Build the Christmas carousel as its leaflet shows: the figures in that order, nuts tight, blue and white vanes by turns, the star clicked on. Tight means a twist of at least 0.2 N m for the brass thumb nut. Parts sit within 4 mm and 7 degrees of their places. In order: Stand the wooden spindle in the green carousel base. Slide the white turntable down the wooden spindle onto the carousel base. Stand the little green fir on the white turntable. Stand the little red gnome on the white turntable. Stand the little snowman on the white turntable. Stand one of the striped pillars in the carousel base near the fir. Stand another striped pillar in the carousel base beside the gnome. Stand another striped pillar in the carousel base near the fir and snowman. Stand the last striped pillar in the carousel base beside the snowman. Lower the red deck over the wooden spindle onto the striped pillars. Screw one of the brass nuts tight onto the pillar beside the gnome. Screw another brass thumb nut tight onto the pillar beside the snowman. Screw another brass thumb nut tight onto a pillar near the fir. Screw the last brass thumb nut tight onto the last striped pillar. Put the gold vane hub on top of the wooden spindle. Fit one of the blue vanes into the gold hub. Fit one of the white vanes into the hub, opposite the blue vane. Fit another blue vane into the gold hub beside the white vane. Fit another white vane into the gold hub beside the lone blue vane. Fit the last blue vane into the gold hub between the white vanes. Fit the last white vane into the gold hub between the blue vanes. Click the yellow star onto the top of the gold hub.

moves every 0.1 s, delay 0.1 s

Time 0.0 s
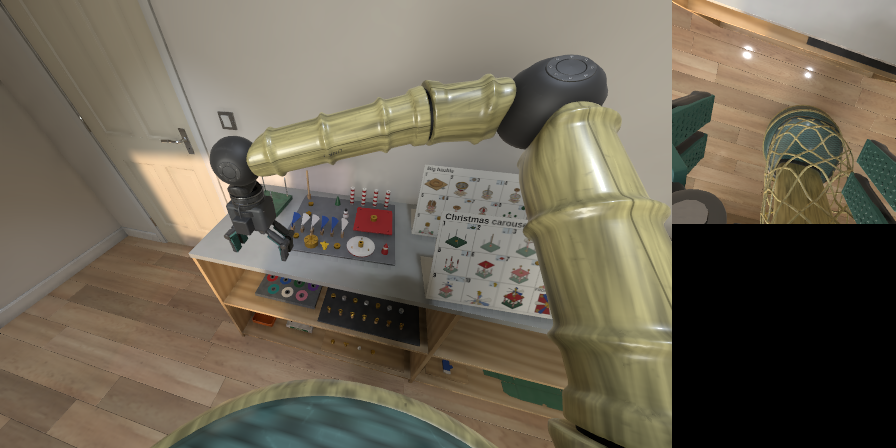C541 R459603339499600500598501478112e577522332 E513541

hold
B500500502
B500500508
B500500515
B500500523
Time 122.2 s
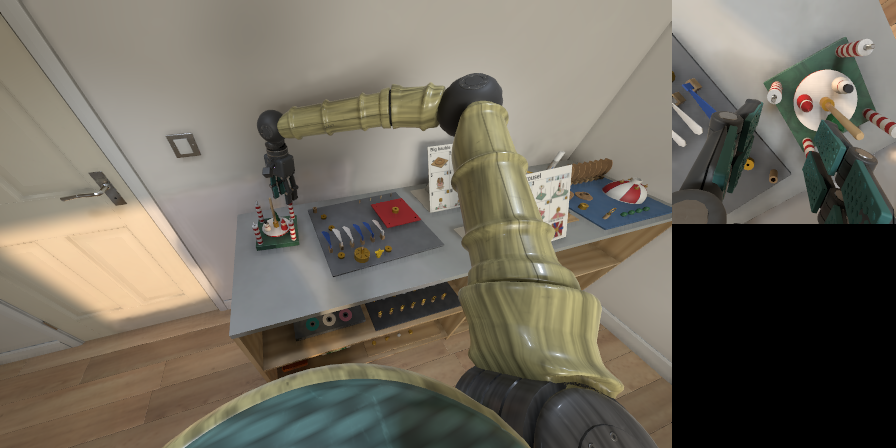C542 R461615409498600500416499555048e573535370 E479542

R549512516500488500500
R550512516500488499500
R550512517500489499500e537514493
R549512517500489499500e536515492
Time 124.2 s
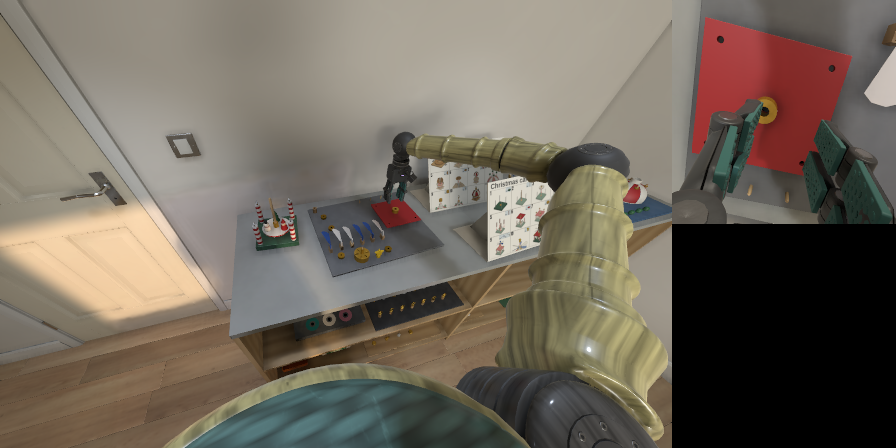C542 R567644446499600500404499472048e634561349 E479542

R506512502
R501506501
hold
R499499499
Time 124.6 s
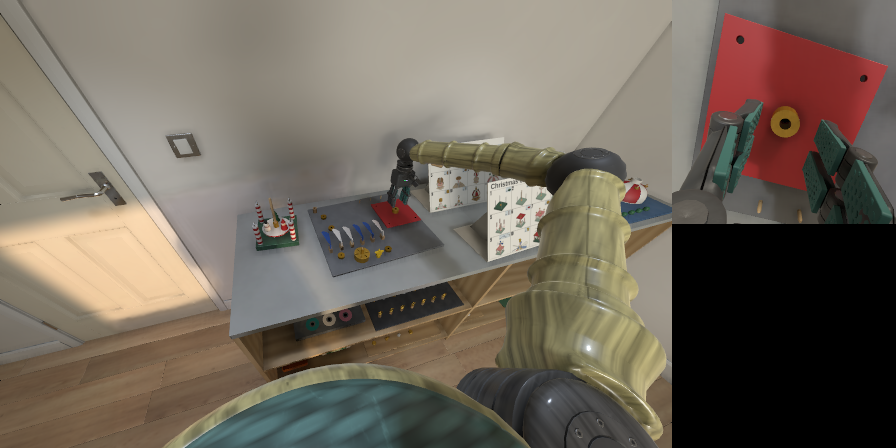C542 R571650448500600499405500468048e634563350 E479542

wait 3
R499499499
hold
R499498499
hold
hold
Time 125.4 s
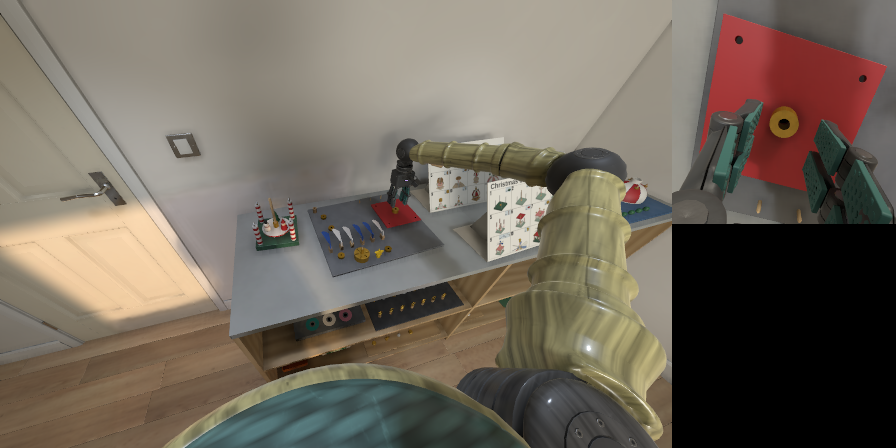C542 R571649448500600500405500468048e634563349 E479542

hold
R499509500
R499518499
R500521499
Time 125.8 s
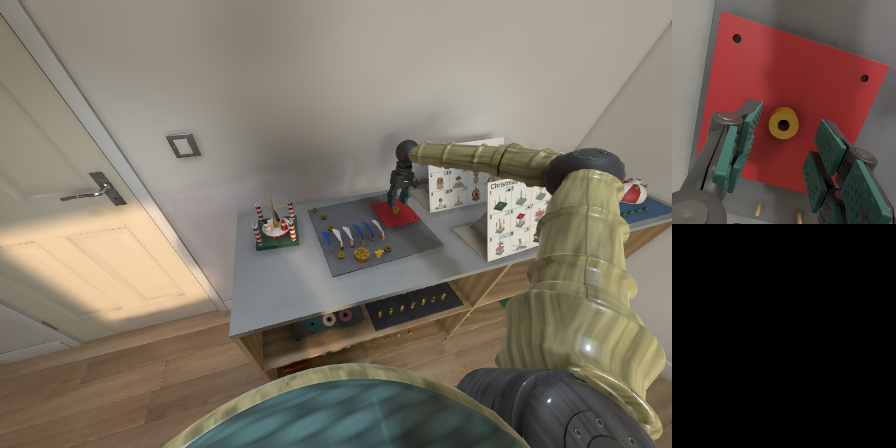C542 R571653448500600500405500469048e634564350 E479542

R500519500
R499514499
R499510499
hold
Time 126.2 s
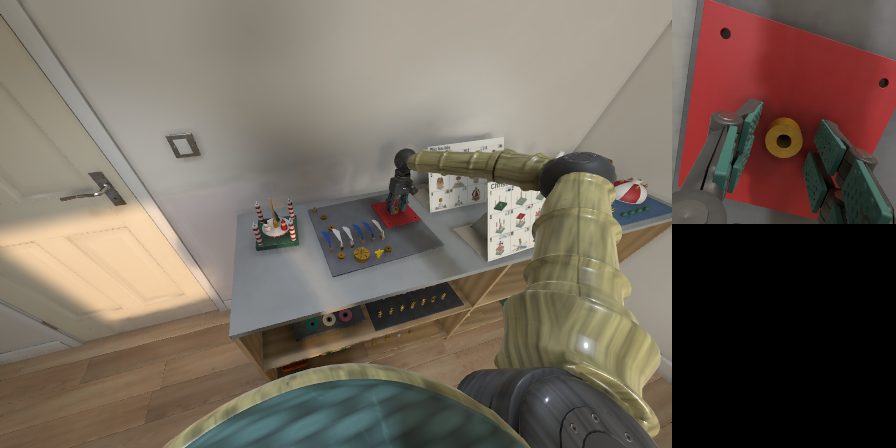C542 R571660447500600500405500469048e633566351 E479542

R499501499501500500469
R499499499
hold
hold
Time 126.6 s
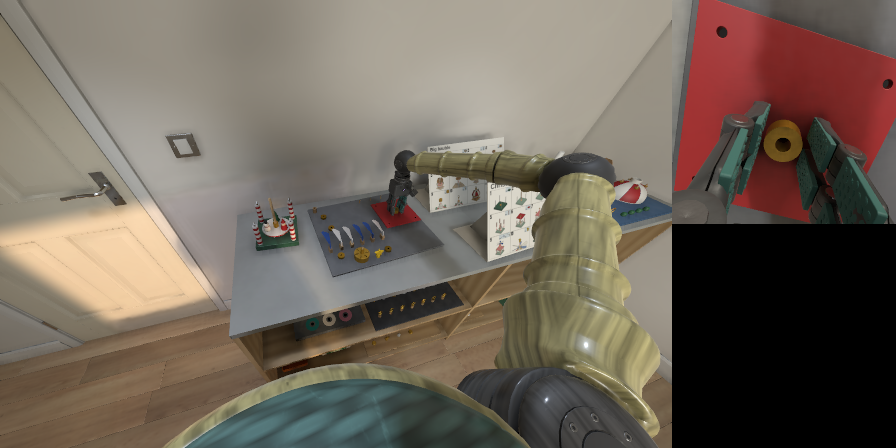C542 R571661447500600500405500469026e633566351 E479542

hold
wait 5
R499496499500499500500
R495483499500496500500
R489470498500491500500e501492498
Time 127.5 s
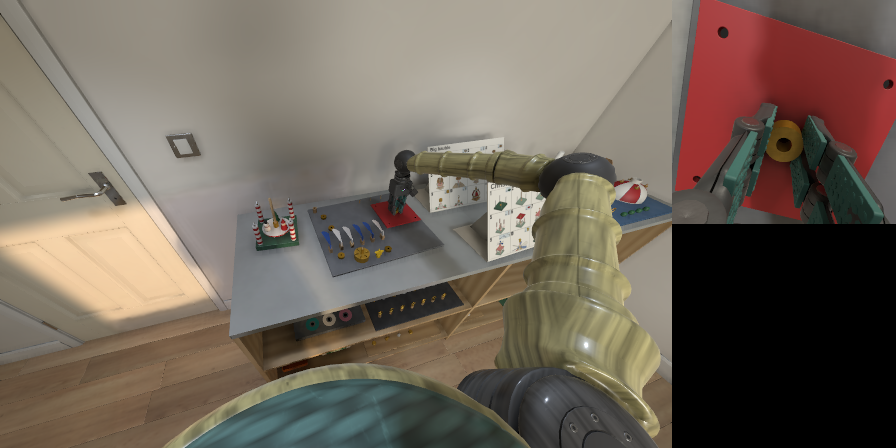C542 R571660447500600500405500468025e633566351 E479542

R477464495500482500500e497490501
R465464493499473500500e491489505
R458469493499467500500e486490509
R455475493499465500500
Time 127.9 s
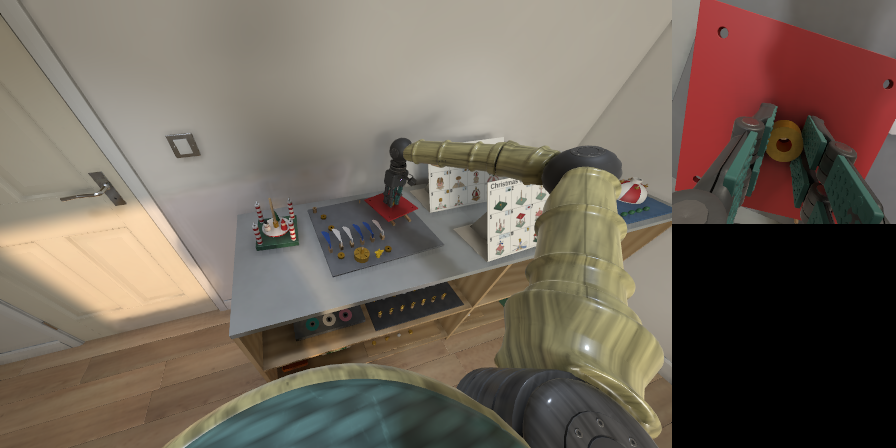C542 R562646446500600501417500444025e631562351 E479542

R455480492500464500500
R454482491500464501500
R454483491499464501500
R455484491499463500500
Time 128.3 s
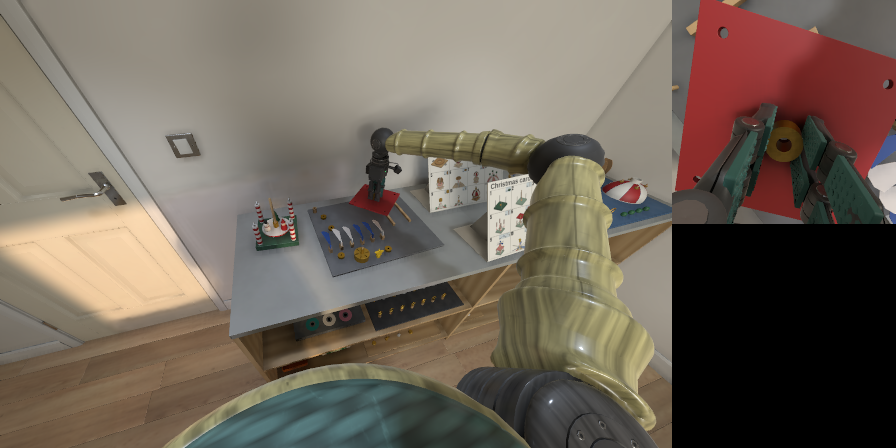C542 R542637442500600501458500409025e624558356 E479542

R455486491500463500500
R454485491500464501500
R455484491499464501500
R455485492499464500500e472496513
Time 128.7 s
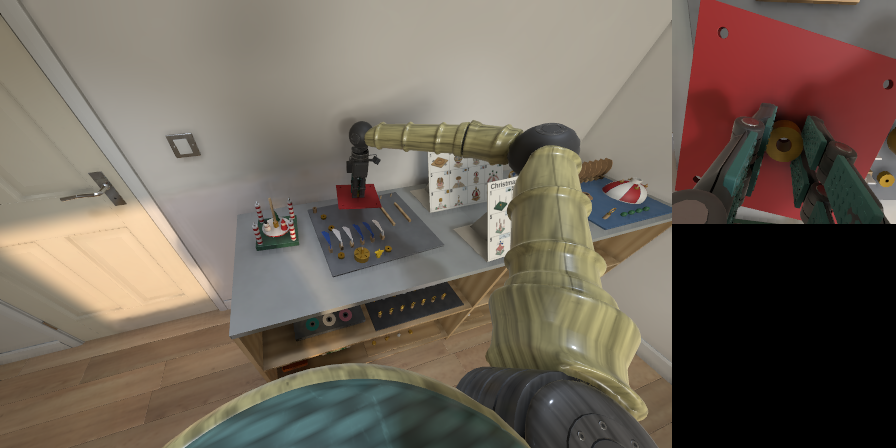C542 R523631438500600500513500401025e613554362 E479542

R454485492500464500500e471498513
R454485491500464500500
R455484491500463501500
R455484491500463501500
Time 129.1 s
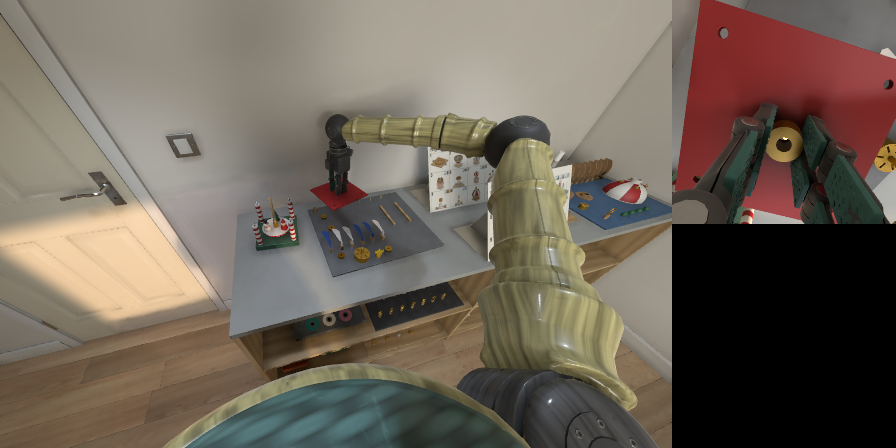C542 R503624435500600500564500423025e601552367 E479542

R455485491500464500500
R455486492500464500500
R456487492500465500500
R459489492500467500500
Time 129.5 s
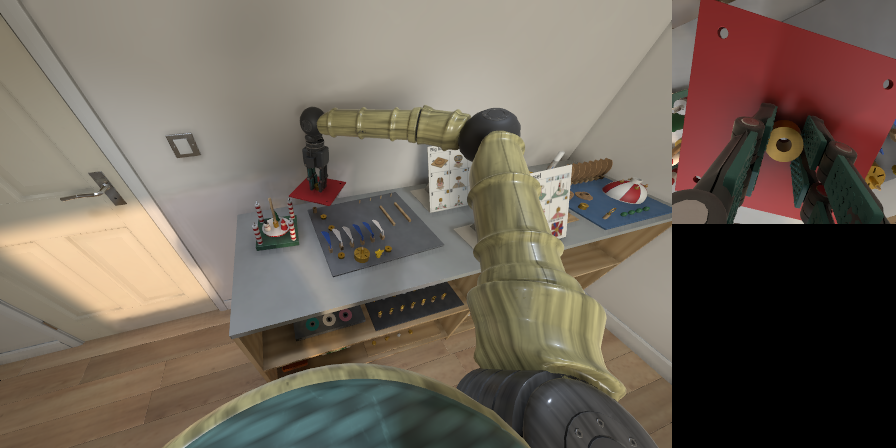C542 R481617431500600500597500475025e583549372 E479542

R465492493500472501500
R472495494500478501500
R483501496500486500500
R491504498500492500500
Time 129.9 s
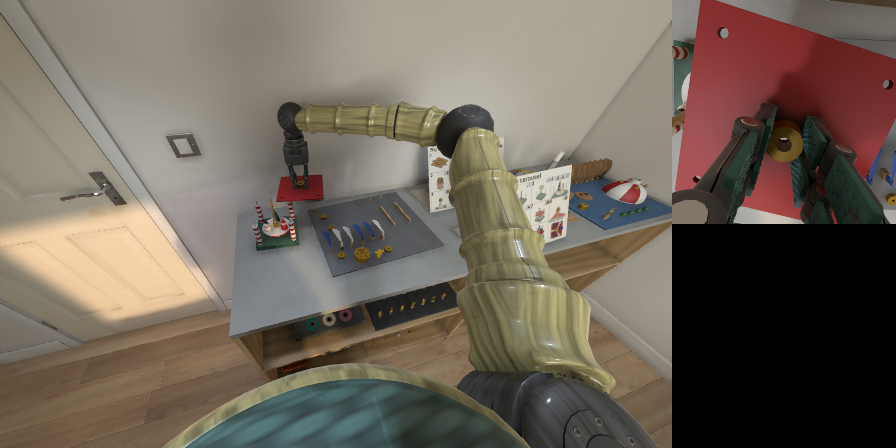C542 R467614428500600500599500514025e573549374 E479542

R496503499
hold
hold
R490499495
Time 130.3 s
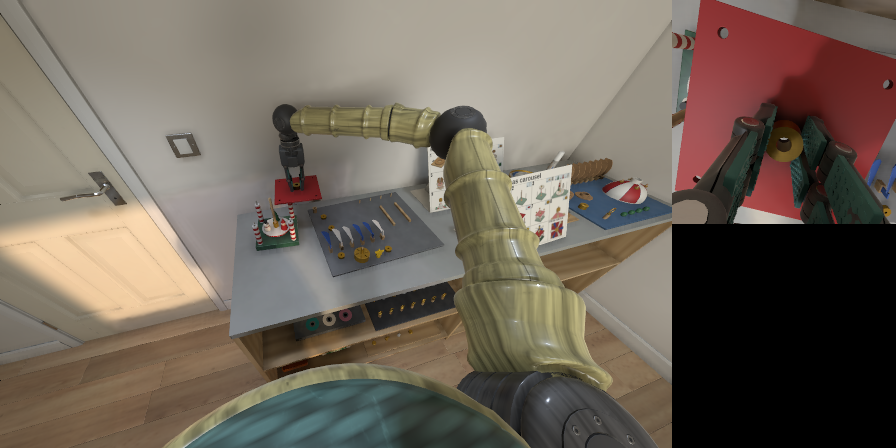C542 R465616428500600500598500519025e572550374 E479542

R480499491
R472499487e480502503
R468499485501500501500
R467499484
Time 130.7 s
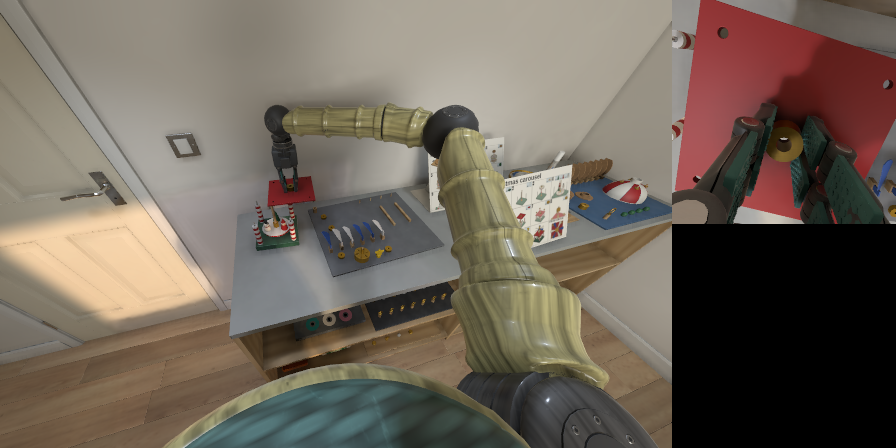C542 R458615424500600500598500518025e567550375 E479542

R469499485
R473500488500500501500
R478501490
R487502494
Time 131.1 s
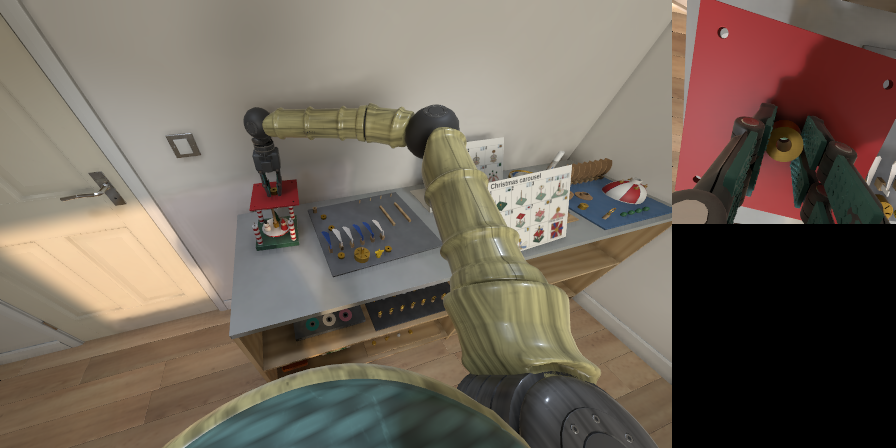C542 R445615418499600501598501518025e557550375 E479542

R493504496
R497505498
R499504500
R500503500
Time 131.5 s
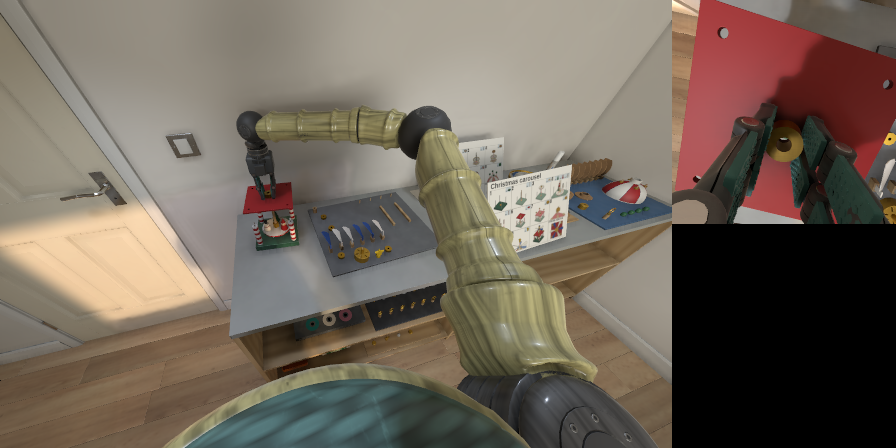C542 R440617416499600500598501518025e554551376 E479542

R500503500
R500502500
hold
hold
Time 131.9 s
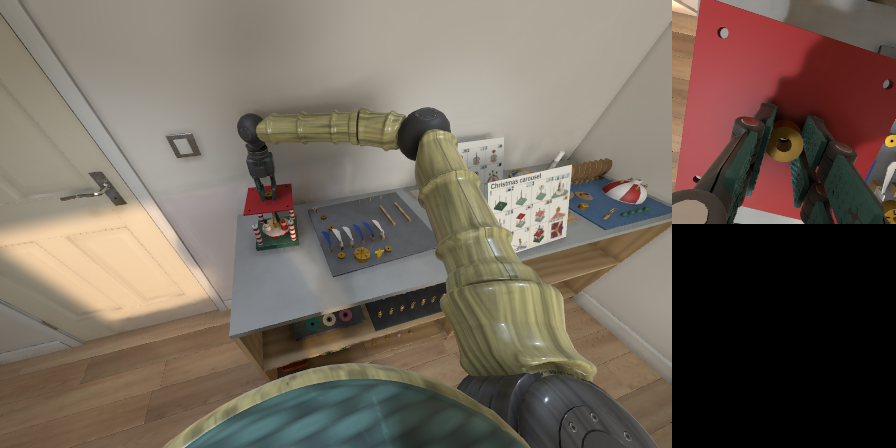C542 R440619416498600500598501518025e554551376 E479542

hold
hold
hold
R501500500
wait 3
R500509499
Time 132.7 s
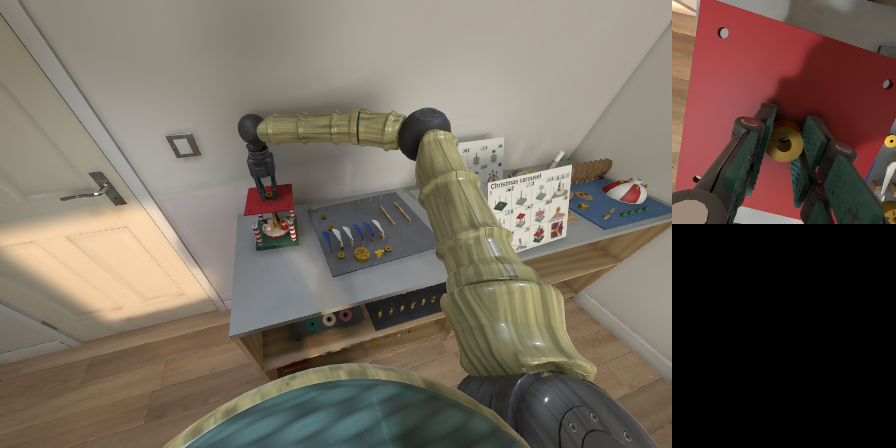C542 R441619416498600500598502518025e554551376 E479542

R500518499
R500522500
R500521500
R500517499
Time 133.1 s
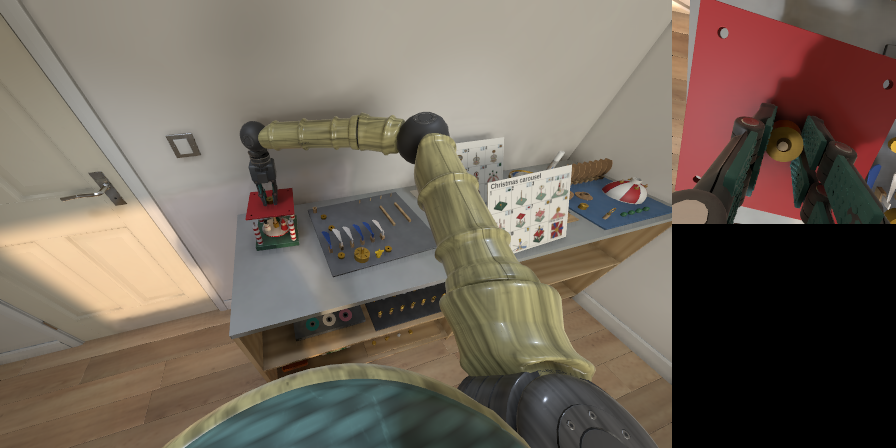C542 R441625416499600500598501518025e554554376 E479542

R499511499
R500508500
R500507500
R500504500
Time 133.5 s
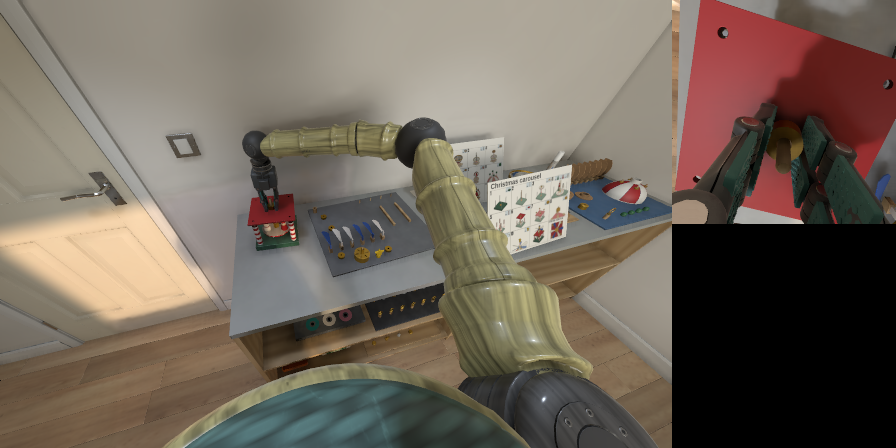C542 R441632417498600500598501518025e554558377 E479542

hold
hold
R500500499
R500501500500499500500
R500503500
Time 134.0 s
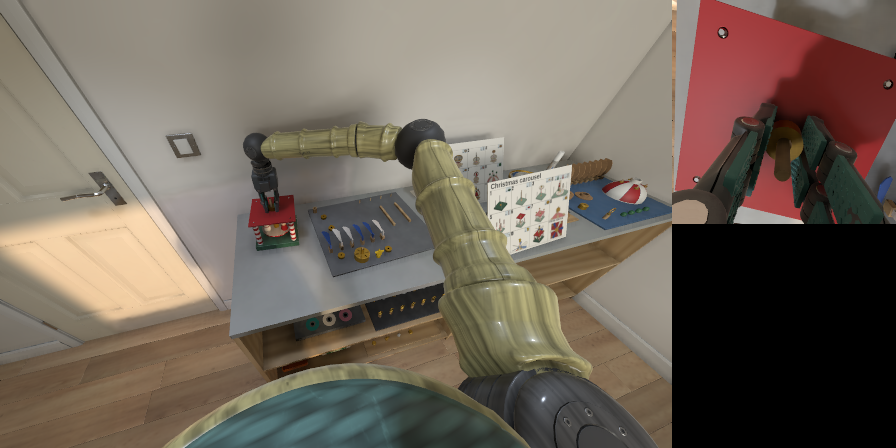C542 R441633417498600500598502518025e554558377 E479542

R499504499
R499505499
R500504500
R500502500
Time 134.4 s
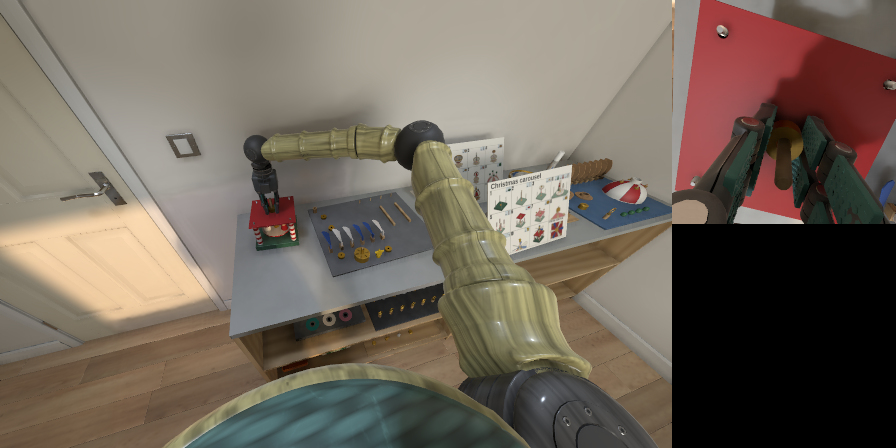C542 R441635416498600500598501519025e554559377 E479542

hold
hold
R500500499500500500519
hold
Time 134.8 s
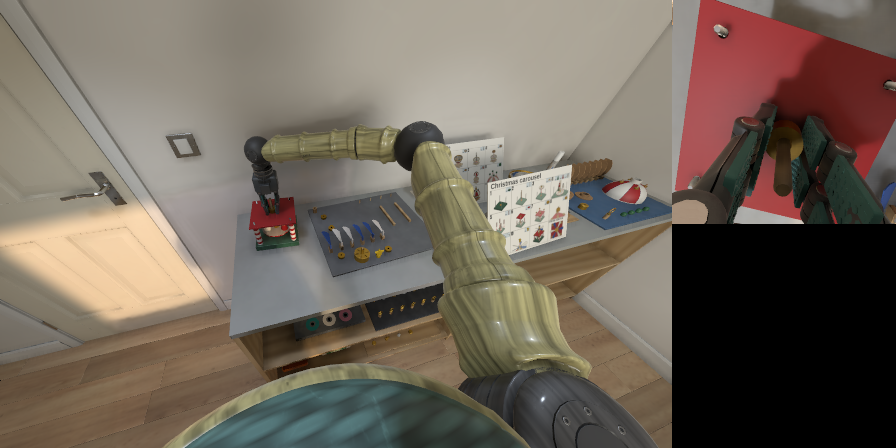C542 R441635417498600500598502519025e554559377 E479542

hold
hold
R500499500
hold
R500490500
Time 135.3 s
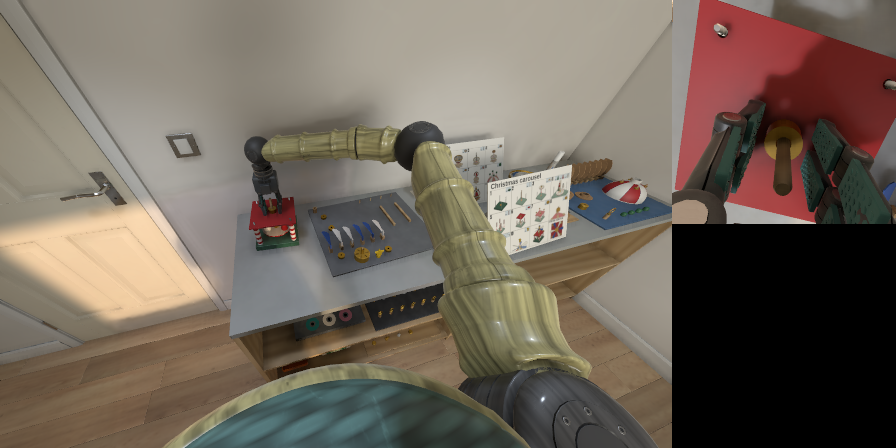C542 R441635417498600500598502519044e554559377 E479542

R501474500
R504460502
R511453505
R522461511500500500496
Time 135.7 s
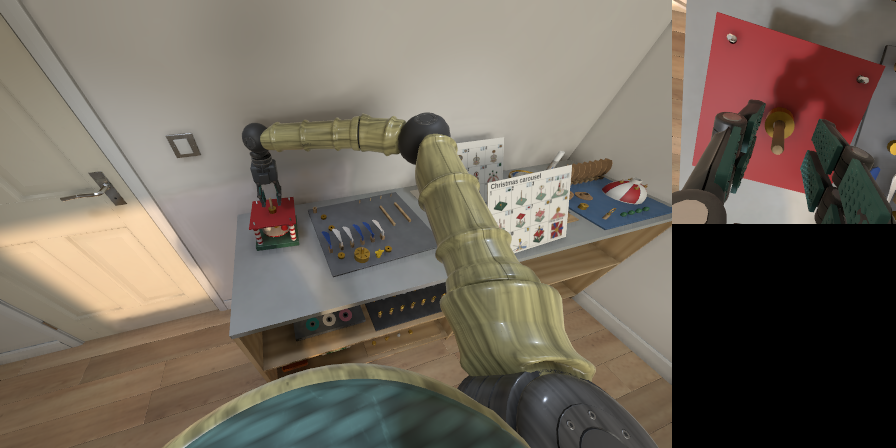C542 R442623417498600501598502519044e555554376 E479542

R535481517
R542504521499500499500
R543520521
R541528520e529518500
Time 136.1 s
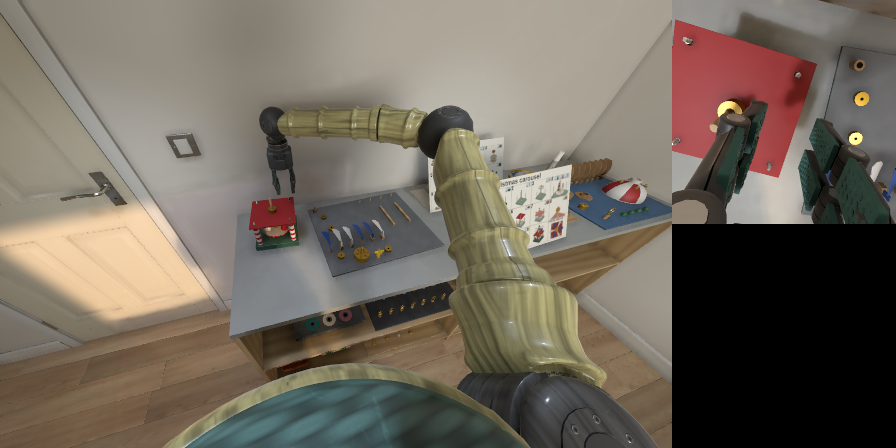C542 R457617425499600500598501519040e565550375 E479542

R540530519
R539531519500500499500
R538533518
R534535516
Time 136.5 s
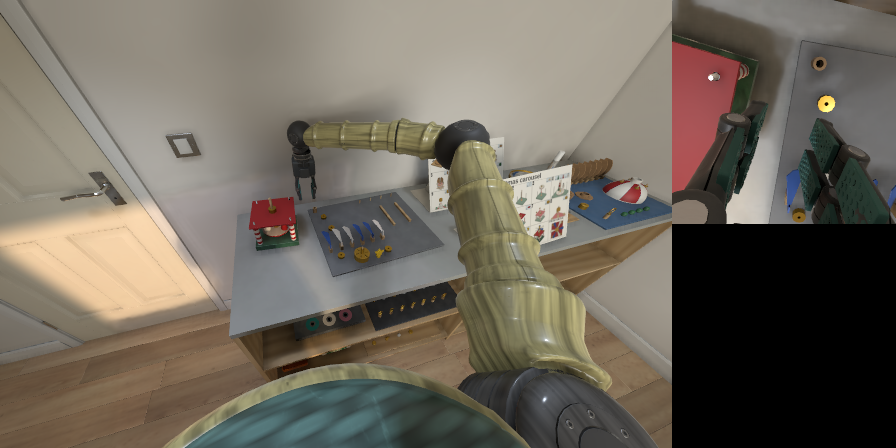C542 R477633435500600500598500519040e580559374 E479542

R530536514
R523535510
R515532507
R507526503
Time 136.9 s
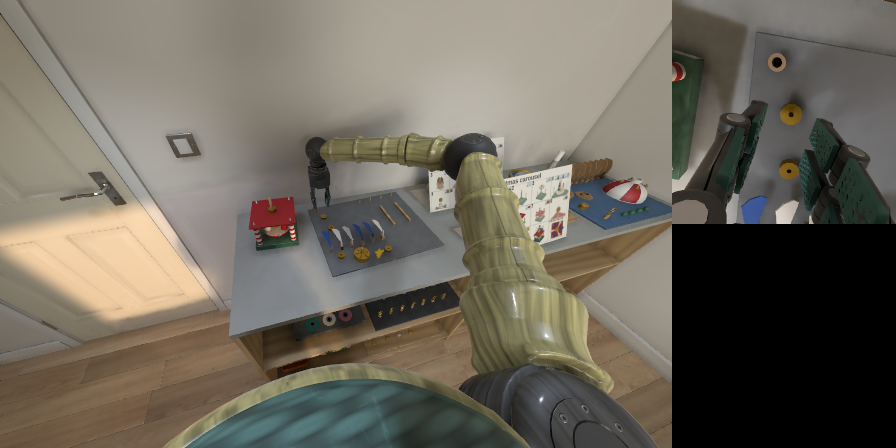C542 R488648440500600500598500519040e585566374 E479542

R503518501
R501510500
R500504500
hold
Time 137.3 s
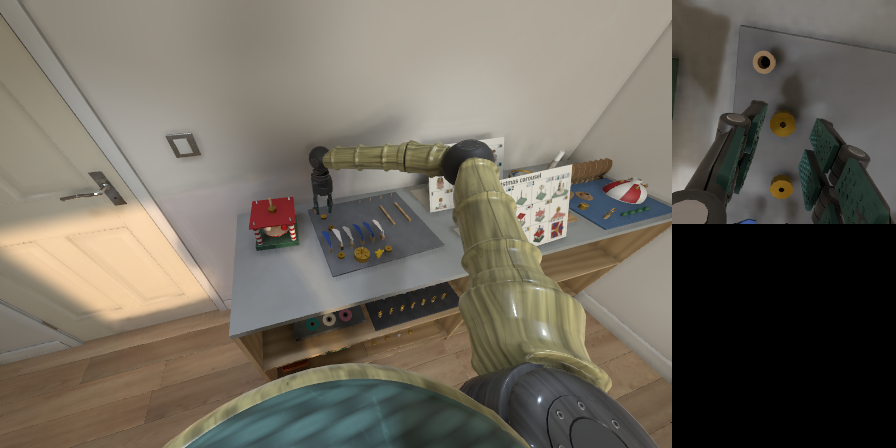C542 R489654440500600500598500519040e585569374 E479542

hold
hold
R500508499
R500516498
R500519498
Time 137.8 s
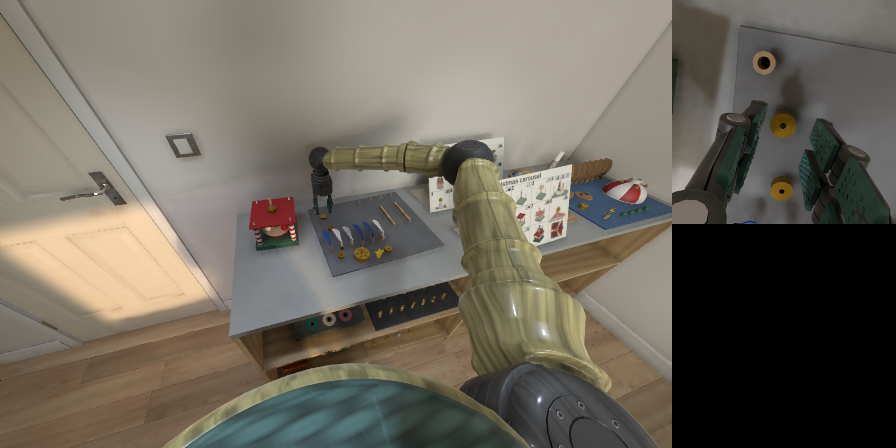C542 R489655440500600500598500519040e585569374 E479542

R499517499
R499514499
R499509499
hold
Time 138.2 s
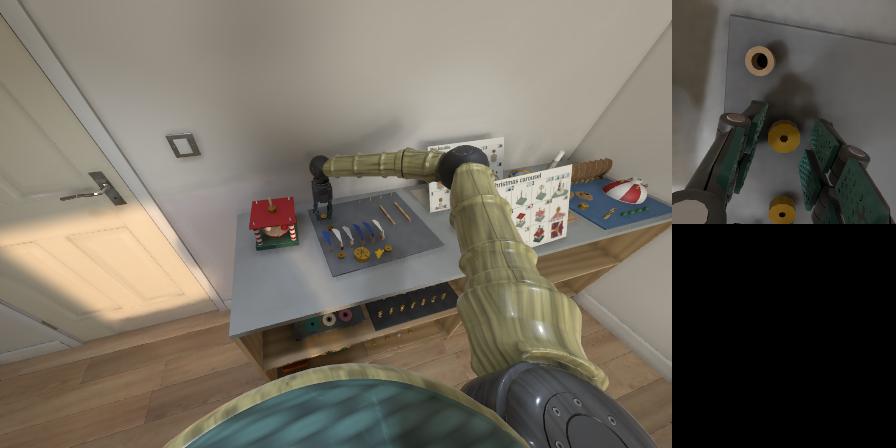C542 R489663440500600500598500519040e584573375 E479542

R500500499500500500460
hold
hold
hold
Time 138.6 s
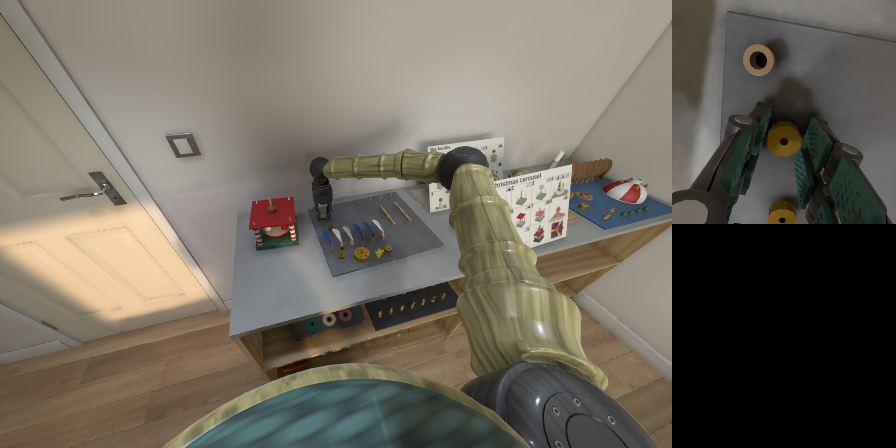C542 R489664440500600500598500519024e584573375 E479542

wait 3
R499499500
R499496500
R499484499500499499500
R497470497500498499500e504489498
R493459493500495500500
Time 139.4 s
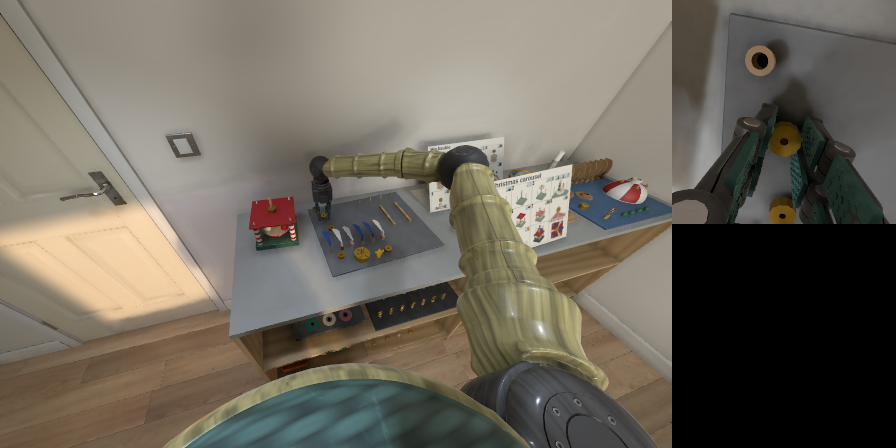C542 R488661439500600500598500520024e584572374 E479542

R489457488500491500500
R483458482499487500500
R478462476499484500500
R474468472500480500500
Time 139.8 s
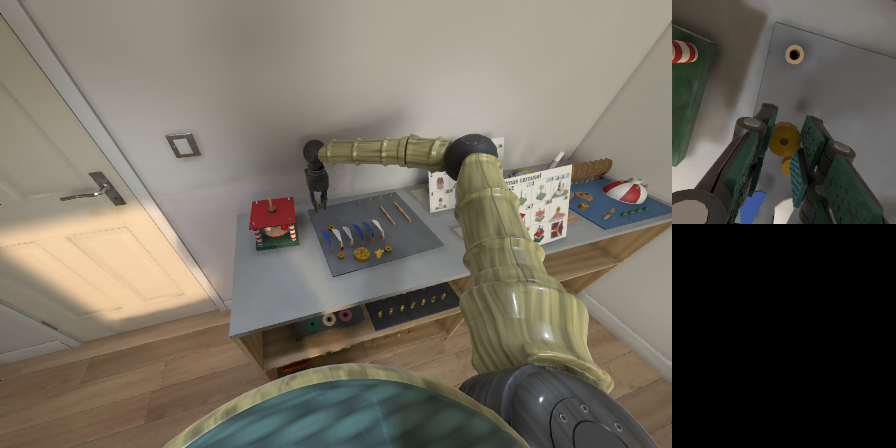C542 R482641433500600500594500535024e585562374 E479542

R471474469500477500500
R469478467499476500500
R469480467499476499500
R470483468499477500500
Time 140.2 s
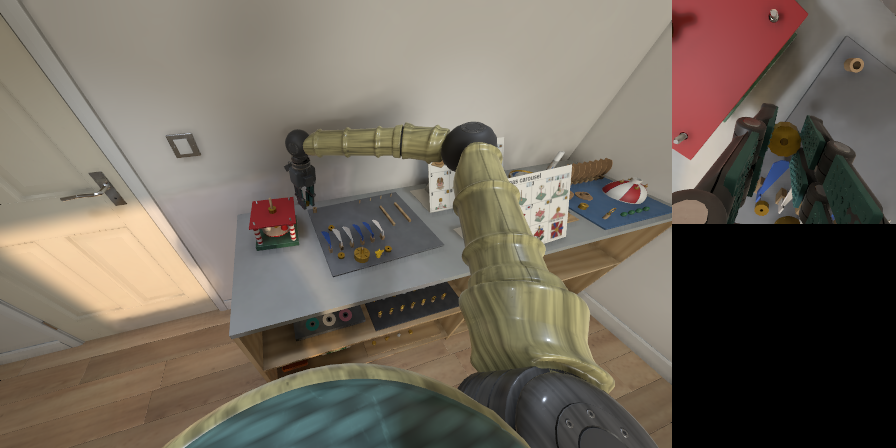C542 R470630419500600500576500565024e579556374 E479542

R471487469499479500500e483498503
R476495474500482500500
R482503480500486500500
R490508489499492500500
